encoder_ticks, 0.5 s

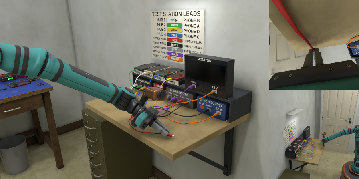R joints 6 7 118 -72 52 110, 721 -231 26, 30 -78 -55, 93 36 0, 10. Camera 67 -878 535, 59 74 -33, 77 -64 -7
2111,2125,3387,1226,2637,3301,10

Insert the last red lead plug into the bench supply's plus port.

2141,2025,3393,1257,2447,3072,0
